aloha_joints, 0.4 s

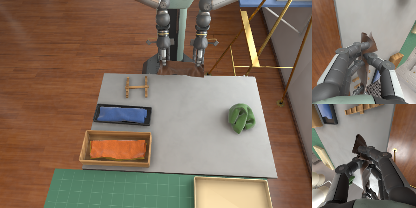R joints 119 16 -112 118 -68 -15 9, 550 -30 904, 54 5 -84, -84 -1 -55, 0, tips 0 -3 145, 23 -4 143, 0 13 149, -23 0 145. L joints 117 40 -113 128 -69 -20 -5, 547 159 899, 55 -4 -83, 83 0 55, 0, tips 0 6 144, 23 3 143, 0 -10 150, -23 4 144. Torso joints 606. Base. Camera 1445 10 1870, -54 -6 -84, -6 100 -4
[2.040, 0.700, -1.964, 2.237, -1.208, -0.356, -0.093, 0.00, 0.000, 0.006, 0.144, 0.023, 0.003, 0.143, 0.000, -0.010, 0.150, -0.023, 0.004, 0.144, 2.074, 0.287, -1.955, 2.061, -1.188, -0.261, 0.153, 0.00, 0.000, -0.003, 0.145, 0.023, -0.004, 0.143, 0.000, 0.013, 0.149, -0.023, 0.000, 0.145, 0.606, 0.000, 0.000, 0.000]

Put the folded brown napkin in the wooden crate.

[2.044, 0.703, -1.960, 2.233, -1.210, -0.348, -0.099, 0.00, 0.000, -0.007, 0.137, 0.023, 0.004, 0.143, 0.000, 0.007, 0.143, -0.023, 0.006, 0.143, 2.077, 0.288, -1.952, 2.059, -1.190, -0.257, 0.150, 0.00, 0.000, 0.012, 0.136, 0.023, -0.003, 0.143, 0.000, -0.004, 0.142, -0.023, -0.004, 0.143, 0.606, 0.000, 0.000, 0.000]
